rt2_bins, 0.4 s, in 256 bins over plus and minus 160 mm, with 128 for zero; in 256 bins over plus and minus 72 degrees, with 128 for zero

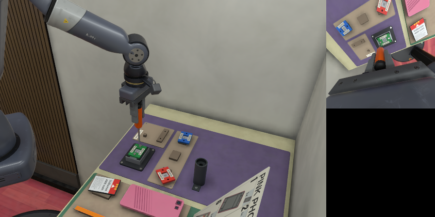R 497 -105 152, 0 -1 -100, -80 -59 1, 23. Base. Camera 267 -829 714, 33 75 -57, 92 -39 1

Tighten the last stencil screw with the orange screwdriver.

0 129 126 124 128 128 128 221 128 128 128
